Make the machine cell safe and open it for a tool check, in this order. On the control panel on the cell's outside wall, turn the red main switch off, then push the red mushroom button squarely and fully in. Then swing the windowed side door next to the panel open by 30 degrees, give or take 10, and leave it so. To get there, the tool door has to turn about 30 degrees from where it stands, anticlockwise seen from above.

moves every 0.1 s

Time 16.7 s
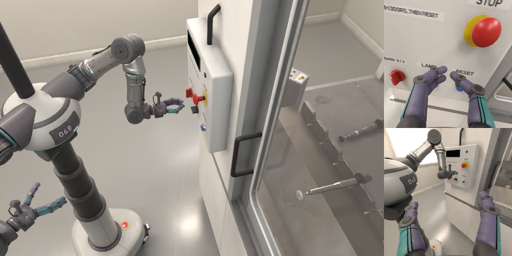C549 R403691359552510585585494448083t500450596i508549597m492549597e328685341 L486709459594510532532495406004t500508596i508493597m492493597e447656468

L497468473504506502500
L496472478503505502500
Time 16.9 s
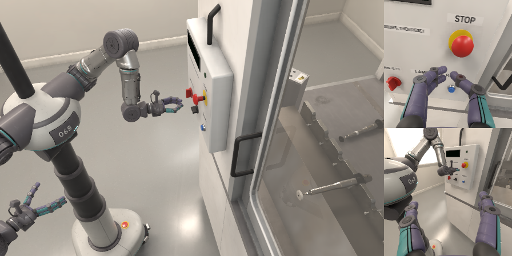C549 R403691359552510585585494448083t500450596i508549597m492549597e328685341 L485702453595511528528498404004t500508596i508493596m492493597e442650468

L497479484502504501500
L498487490501503501500
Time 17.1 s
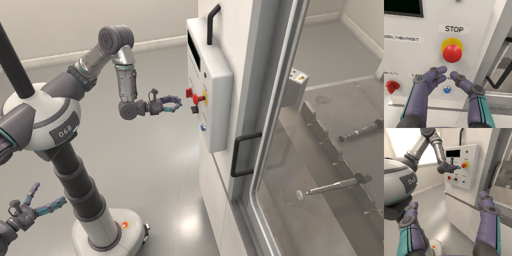C549 R403691359552510585585494448083t500450596i508549597m492549597e328685341 L485699450596511526526499403004t500508596i508493597m492493597e439647468

L499493495
L499497498500501500500
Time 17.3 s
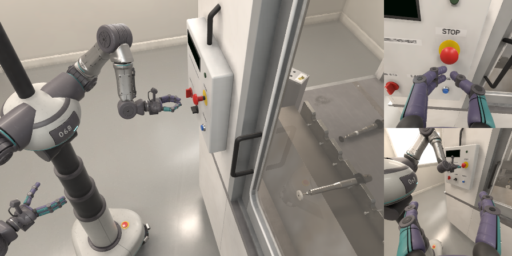C549 R403691359552510585585494448083t500450596i508549597m492549597e328685341 L485697449596512525525500403004t500508596i508493597m492493597e438646468

hold
hold
hold
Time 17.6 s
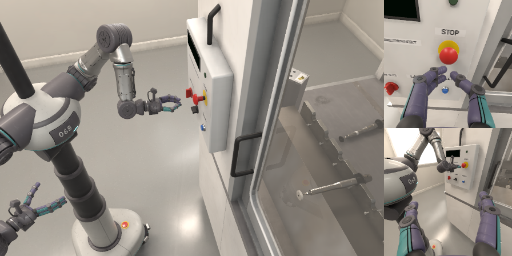C549 R403691359552510585585494448083t500450596i508549597m492549597e328685341 L484697449596511524524500403004t500508596i508493597m492493597e437646468

L515499504
L528499507
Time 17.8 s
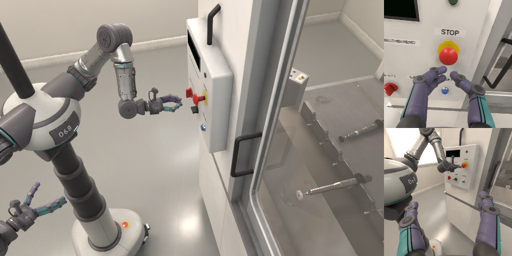C549 R403691359552510585585494448083t500450596i508549597m492549597e328685341 L485697449596511524524500403004t500508596i508493597m492493597e438646469

L525499507
L517499505
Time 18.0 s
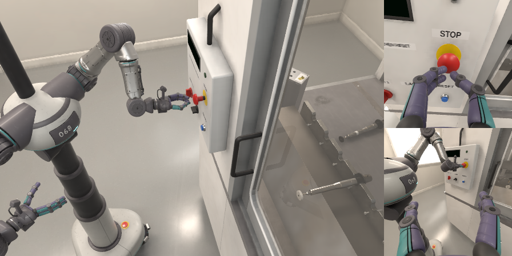C549 R403691359552510585585494448083t500450596i508549597m492549597e328686341 L493697451596511524525500403004t500508596i508493597m492493597e439647471

L512499503
L509500502
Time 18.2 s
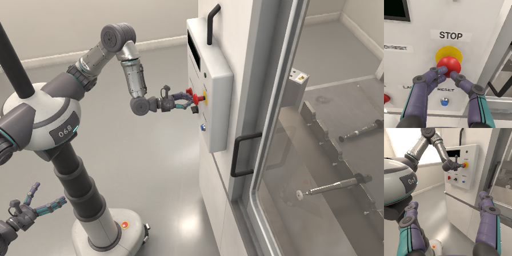C549 R403691359552510585585494448083t500450596i508549597m492549597e328686341 L495697451596511524525500403004t500508596i508493596m492493597e440648472

L510500502
L510500503t500500501i500499502
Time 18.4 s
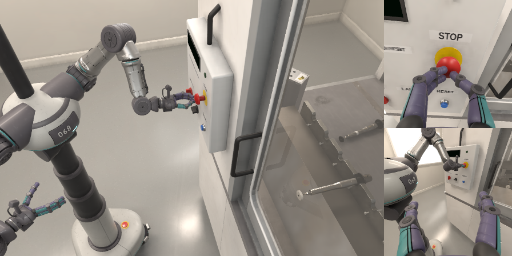C549 R403691359552510585585494448083t500450596i508549597m492549597e328685341 L497697452596511524524500403003t500508595i508494595m492493597e440648472

L505500502
R501500501 Li500498502
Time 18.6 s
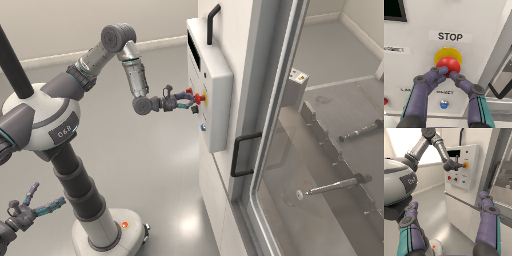C549 R402691359552510585585494448083t500450596i508549597m492549597e328685341 L497697452596511524524500403003t500508595i508495596m492493597e441648472

L506501502i500497502
hold
L504501502i500496502
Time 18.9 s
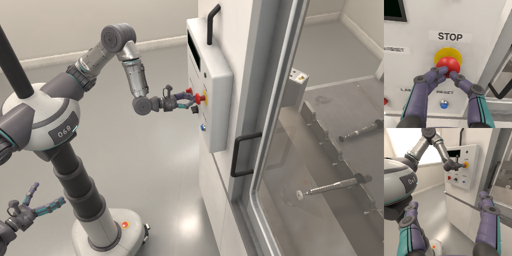C549 R402691359552510585585494448083t500450596i508549597m492549597e328686341 L497697452596511524524500403003t500507596i508494596m492493597e441648472

L492501500t500501501
L479500494500500501500t500503501i500494502m500498500
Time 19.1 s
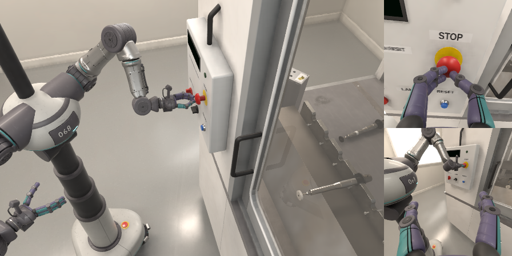C549 R403691359552510585585494448083t500450596i508549597m492549597e328686341 L496697452596511524524500403004t500508596i508492597m492493597e440648472

L474497479501504504500t500505500i500494500m500495500
L479494464501509508500t500508500i500493500m500492500
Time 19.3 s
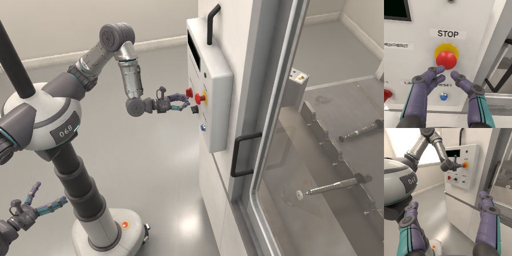C549 R403691359552510585585494448083t500450596i508549597m492549597e328686341 L492697450596512523523500403007t500509597i508490598m492492597e438646470

L497494458501513511500t500510499i500491499m500490500
L515495459501515512500t500511500i500490500m500488500
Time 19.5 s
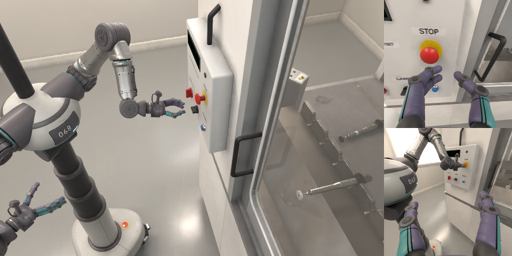C549 R403691359552510585585494448083t500450596i508549597m492549597e328686341 L489695438597521513512503401019t500516596i508485597m492486597e437645468

L526496462500515511500t500511500i500489500m500488500
L532496464500516511500t500508500i500492500
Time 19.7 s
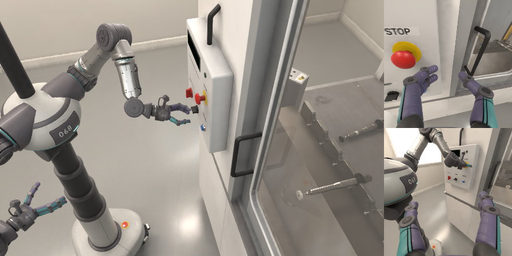C549 R403691359552510585585494448083t500450596i508549597m492549597e328686341 L494694429595530502501504400033t500522596i508479597m492479597e438646468

L535497465500517510500
L537498467500517509500
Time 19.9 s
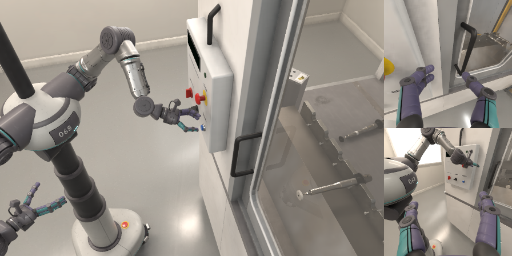C549 R403691359552510585585494448083t500450596i508549597m492549597e328686341 L502694421592537490488504401040t500526596i508475597m492475597e441649468

L534499472499515507500
L529500477498513505500
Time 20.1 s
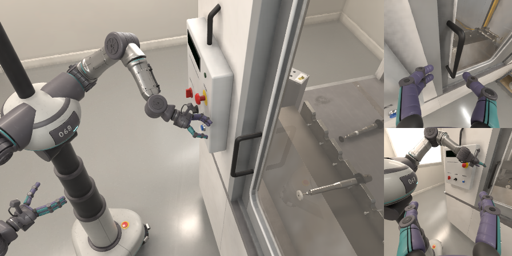C549 R403691359552510585585494448083t500450596i508549597m492549597e328686341 L509694415588542479476502403042t500527596i508474597m492474597e444653466

L521500483499510504500
L514500489499507502500
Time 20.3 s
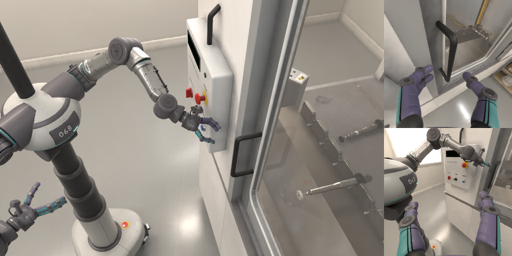C549 R403691359552510585585494448083t500450596i508549597m492549597e328686341 L514694411586544473470501405042t500527596i508474597m492474597e446656464

L507500495499504501500
L503500499
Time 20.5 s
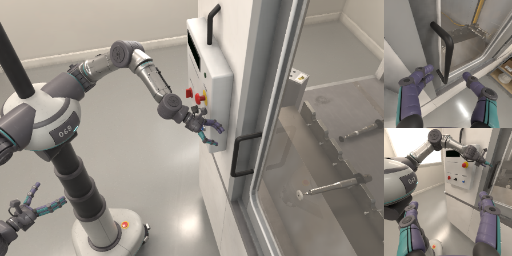C549 R403691359552510585585494448083t500450596i508549597m492549597e328686341 L516694409583545469465500406042t500527596i508474597m492474597e447657463

L501499500
hold
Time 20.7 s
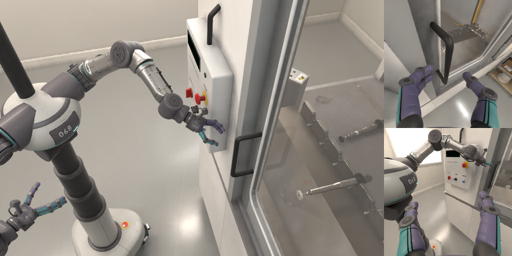C549 R403691359552510585585494448083t500450596i508549597m492549597e328686341 L517694409583546469465499406042t500527596i508474597m492474597e447657463

hold
hold
L515508494t500497500i500503500m500503500
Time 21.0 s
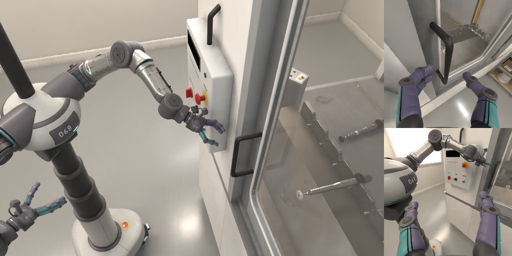C549 R403691359552510585585494448083t500450596i508549597m492549597e328686341 L516694409583546469465500406042t500527596i508474597m492474597e447657463

L530515488t500492499i500506499m500506499
L531515487500500499500t500499500i500501500m500501500
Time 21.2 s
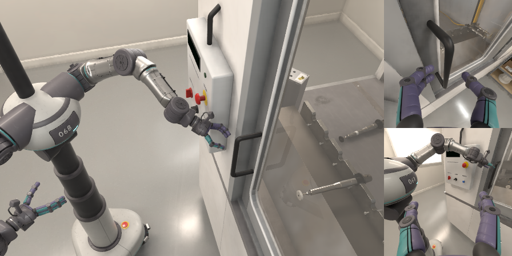C549 R403691359552510585585494448083t500450596i508549597m492549597e328686341 L521696407583546469465500406039t500526596i508475597m492475597e449664458

L526512489t500498500i500503500m500503500
L518507493t500496500i500505500m500505500
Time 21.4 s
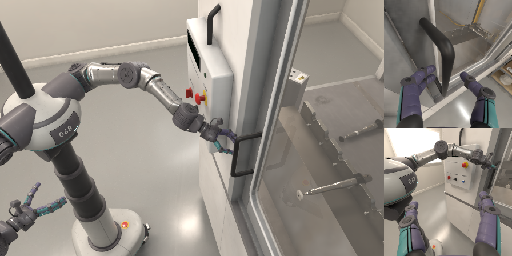C549 R403691359552510585585494448083t500450596i508549597m492549597e328686341 L529700404584545469465500406035t500523596i508477597m492477597e451673453

L511504497t500492500i500509500m500509500
L506502499t500489500i500511500m500511500
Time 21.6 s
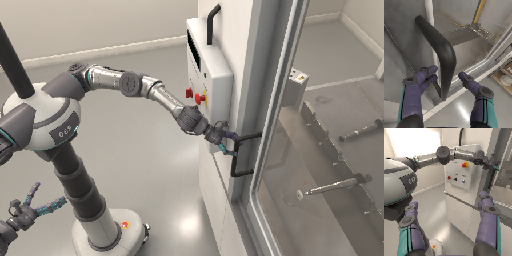C549 R403691359552510585585494448083t500450596i508549597m492549597e328686341 L531701403584545469465500406026t500519596i508482597m492482597e452679450

L502500500t500495499i500504499m500504499
Lt500484494i500513496m500512496
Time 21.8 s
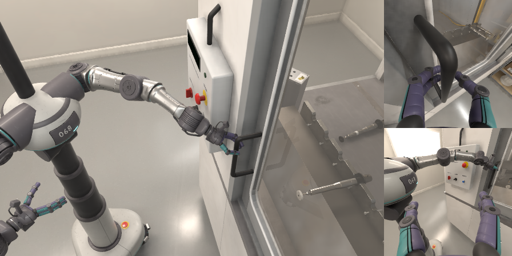C549 R403691359552510585585494448083t500450596i508549597m492549597e328686341 L532701403584545469465500406017t500514596i508486597m492486597e451680449

L499499500t500498500i500502500m500502500
L495499498501501502500t500498500i500502500m500503500
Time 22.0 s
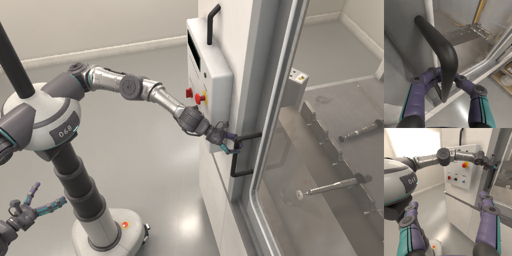C549 R403691359552510585585494448083t500450596i508549597m492549597e328686341 L532701403584545469465500406007t500509594i508492595m492488596e452680450

L489499496501501504500t500488493i500509496m500512495
L481499493502501505500t500477483i500519489m500522488
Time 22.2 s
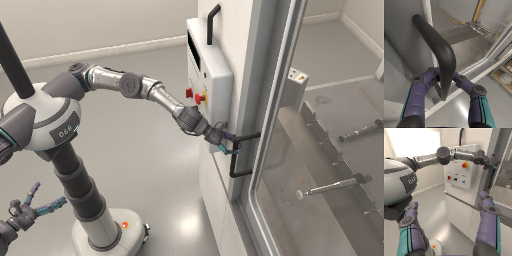C549 R403691359552510585585494448083t500450596i508549597m492549597e328686341 L530701402582548469465500407007t500508594i508492595m492487597e451678450

L474499491503501507500t500478483i500519489m500524486
L467498488504502509500t500479485i500513493m500523488
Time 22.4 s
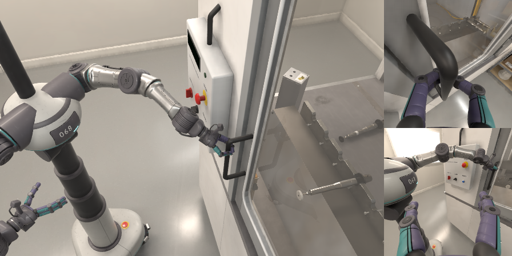C549 R403691359552510585585494448083t500450596i508549597m492549597e328686341 L525702399579552469463500407000t500503591i508502591m492495594e450673451

L461498487505503510500t500484489i500507497m500515492
L457497485504503509500t500488493i500503499m500509496
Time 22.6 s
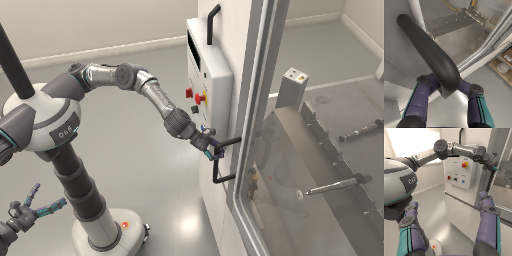C549 R403691358552510585585494448083t500450596i508549597m492549597e328686341 L517702395574559469461501408000t500501591i508503590m492498593e449669451

L454497482503503508500t500492497i500500501m500506498
L452497480502503506500t500496499i500497502m500503499
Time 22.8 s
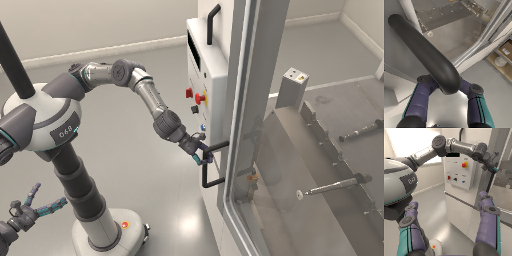C549 R403691359552510585585494448083t500450596i508549597m492549597e328685341 L507702391570564469459501409000t500502592i508502591m492497594e446665450

L452498478502504504500t500498500i500495503m500501500
L453498476502504503500t500499500i500495503m500499500
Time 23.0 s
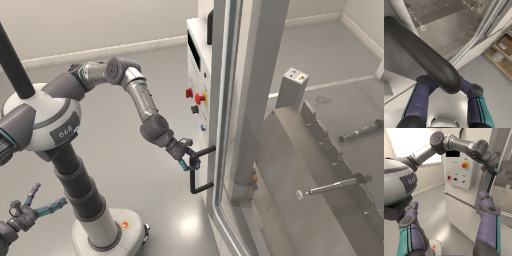C549 R403691359552510585585494448083t500450596i508549597m492549597e328686341 L497702385567567468456501410000t500504594i508500593m492496595e443662448

L455498475501504503500t500501500i500495502m500499500
L456498473500505502500t500501500i500495502m500498500e481492482
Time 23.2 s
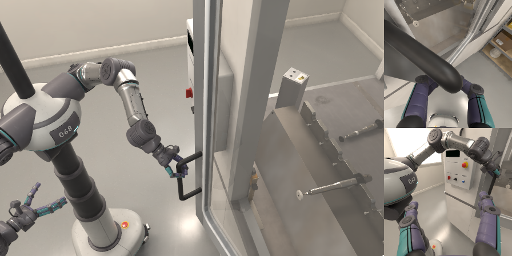C549 R403691359552510585585494448083t500450596i508549597m492549597e328686341 L488701379565568467454501411000t500506595i508497594m492494596e440661444

L456499471500505501500i500496501
L457499468499505500500t500499500i500497501m500499500
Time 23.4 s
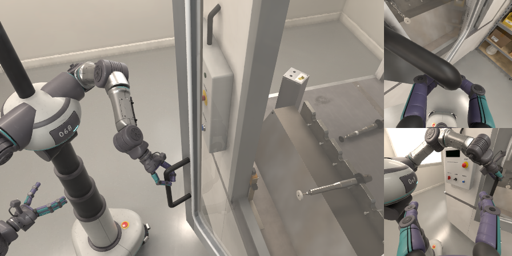C549 R403691359552510585585494448083t500450596i508549597m492549597e328685341 L481701375564569465451501413003t500508595i508495595m492492596e435659440

L459500467499505499500t500499500i500497501
L463500469499506499500t500501500
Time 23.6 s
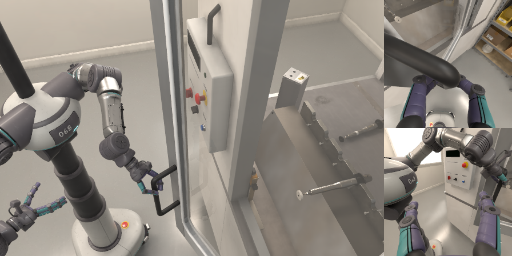C549 R403691359552510585585494448083t500450596i508549597m492549597e328685341 L470701365563568462447501415005t500508596i508493596m492490597e431661435

L468500471498506499500m500501500
L474500475498504499500e489514486
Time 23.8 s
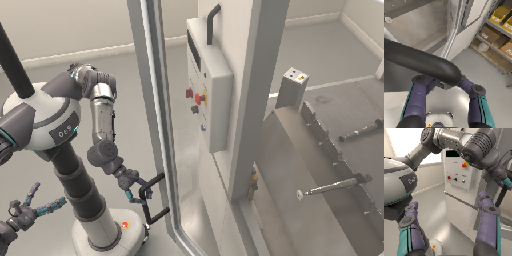C549 R403691359552510585585494448083t500450596i508549597m492549597e328685341 L463701359561567458444500417007t500510596i508492596m492490597e428663431

L480499480498503499500e493514488
L487499487499503500500t500497499m500502499e495510492
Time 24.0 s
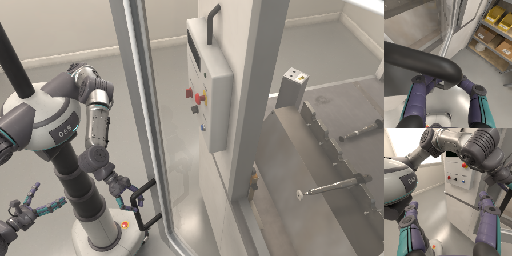C549 R403691359552510585585494448083t500450596i508549597m492549597e328685341 L460701355561566457442500418008t500510596i508492596m492490597e426666428

L491500492499502500500t500496499i500501500m500503499e497507495
L495500496
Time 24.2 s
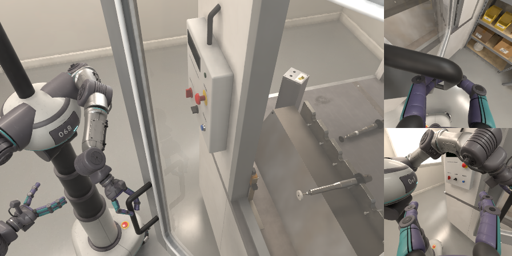C549 R403691359552510585585494448083t500450596i508549597m492549597e328686341 L457701353560566455441499420008t500510596i508492596m492490597e425668427

Lt500496499i500502500m500504499
Lt500497499i500501500m500503499
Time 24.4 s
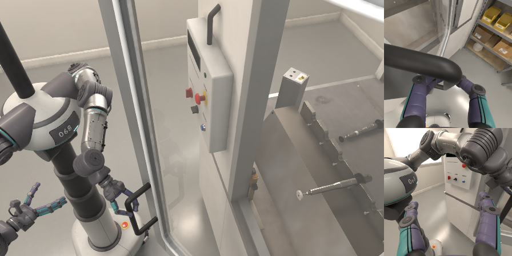C549 R403691359552510585585494448083t500450596i508549597m492549597e328685341 L456702352560566455440499420006t500509596i508493596m492490597e425668426

Lt500498499m500502499
Lt500499499i500499500
L499499501t500499500m500501500
L499499502t500499500m500499500
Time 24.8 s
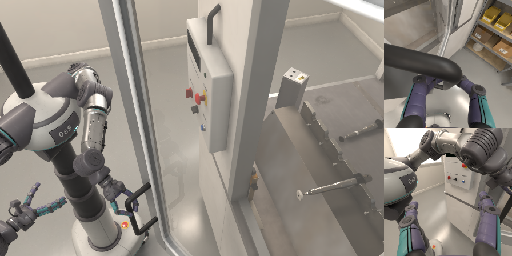C549 R403691359552510585585494448083t500450596i508549597m492549597e328685341 L457702352560566455440499420007t500510596i508493596m492490597e425668426

L498499502t500501500e504500502
L498498502i500499500m500499500e504500502
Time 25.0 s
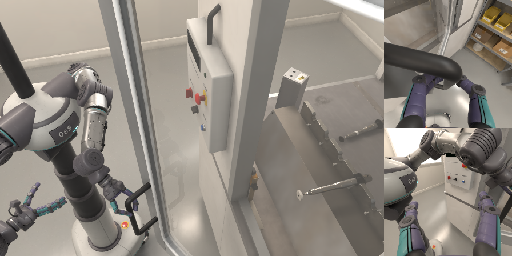C549 R403691359552510585585494448083t500450596i508549597m492549597e328685341 L456701352560566455440499420009t500511597i508493596m492489597e426668427

L497498503t500501499i500498500m500499500e502497503
L494496506t500502499i500496500m500497500
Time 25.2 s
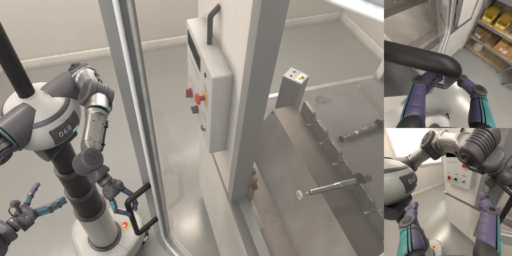C549 R403691359552510585585494448083t500450596i508549597m492549597e328685341 L456701353560566455440499420012t500513597i508492596m492488597e426668427

L487494510t500505499i500492500m500494500
L480491515501500500500t500509499i500489500m500491500
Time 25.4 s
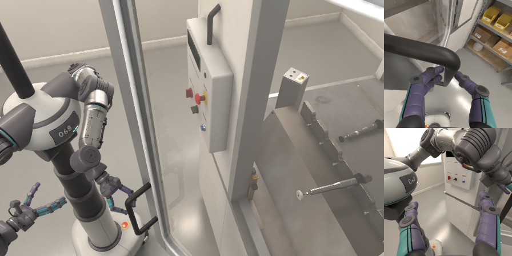C549 R403691359552510585585494448083t500450596i508549597m492549597e328685341 L454700354560566455440499420015t500514596i508489597m492487597e426664429

L470489521501499501500t500511500i500487500m500490500
L463488523501498502500t500511500i500488500m500489499
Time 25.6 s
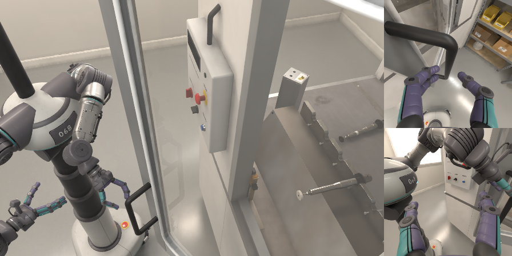C549 R403691359552510585585494448083t500450596i508549597m492549597e328685341 L449698357560566455441499420026t500520596i508483596m492482597e425659432

L465490521502497501500t500510500i500488500m500488499
L473493516t500510500i500489500m500488500
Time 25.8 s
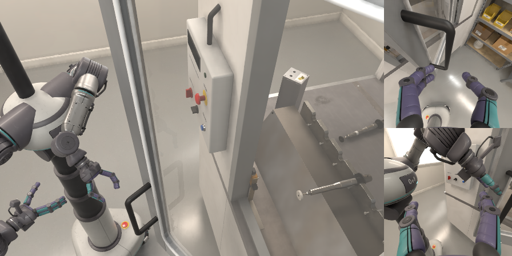C549 R403691359552510585585494448083t500450596i508549597m492549597e328685341 L439695364561567457443500418043t500528596i508474597m492474597e423654435

L485496509501499501500t500511500i500488500m500488500
Lt500511500i500488500m500488500
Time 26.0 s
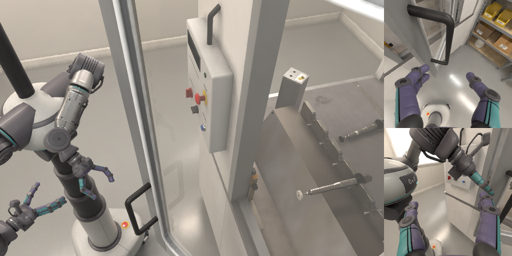C549 R403691359552510585585494448083t500450596i508549597m492549597e328685341 L435694366561568458443500418056t500534596i508467597m492466597e421652436

Lt500511500i500488500m500488500
Lt500511500i500489500m500489500
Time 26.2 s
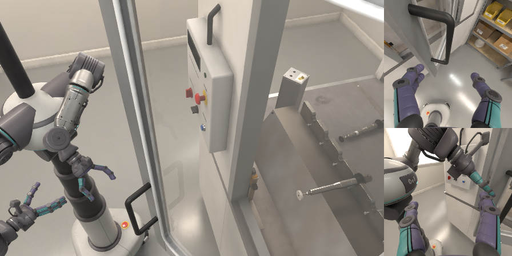C549 R403691359552510585585494448083t500450596i508549597m492549597e328685341 L435694366560568458443500418071t500541596i508459597m492458597e421652436

Lt500509500i500491500m500492500
hold
